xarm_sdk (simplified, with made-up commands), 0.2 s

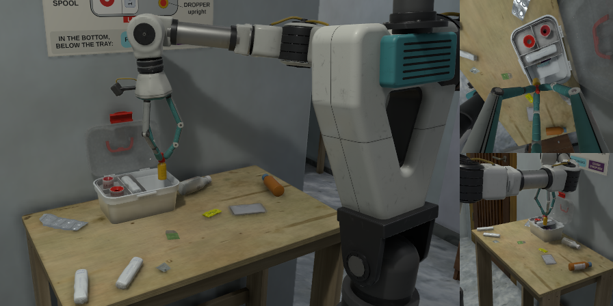R 586 110 152, -5 -7 -100, 59 -81 3, 7, tips 0 -8 198, 11 6 199, -9 6 199. Base. Camera -397 578 558, 78 -53 -35, -55 -83 3
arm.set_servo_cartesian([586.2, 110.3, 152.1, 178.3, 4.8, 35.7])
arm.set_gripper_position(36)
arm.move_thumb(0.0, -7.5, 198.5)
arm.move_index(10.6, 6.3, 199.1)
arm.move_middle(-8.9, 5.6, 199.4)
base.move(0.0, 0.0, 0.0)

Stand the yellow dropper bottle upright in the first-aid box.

arm.set_servo_cartesian([586.4, 110.0, 151.1, 178.3, 4.8, 35.6])
arm.set_gripper_position(0)
arm.move_thumb(0.0, 0.2, 195.7)
arm.move_index(-4.3, 0.1, 193.1)
arm.move_middle(6.3, -1.7, 193.4)
base.move(0.0, 0.1, 0.0)
